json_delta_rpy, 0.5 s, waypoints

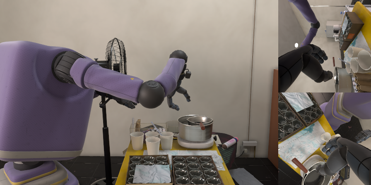R 563 -407 252, 56 -19 -80, -60 57 -56, 44, tips 17 10 106, 26 70 107, 7 70 107. L 479 -152 210, 61 -53 -58, 33 84 -42, 36, tips 17 -14 105, 26 -66 106, 7 -66 106. Camera -268 -1142 535, 61 76 -20, 77 -63 -4

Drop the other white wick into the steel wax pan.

{"right": {"position": {"x": -12.7, "y": 12.9, "z": 12.0}, "rotation": {"roll": -0.1, "pitch": -0.1, "yaw": 0.1}, "grip": 0.59, "thumb": {"thumb_x": 0.0, "thumb_y": -2.0, "thumb_z": 0.0}, "index": {"index_x": 0.0, "index_y": 2.3, "index_z": 0.0}, "middle": {"middle_x": 0.0, "middle_y": 2.3, "middle_z": 0.0}}, "left": {"position": {"x": 0.3, "y": 0.4, "z": -0.4}, "thumb": {"thumb_x": 0.1, "thumb_y": -0.2, "thumb_z": 0.0}, "index": {"index_x": 0.0, "index_y": -0.1, "index_z": 0.0}, "middle": {"middle_x": 0.0, "middle_y": -0.1, "middle_z": 0.0}}}
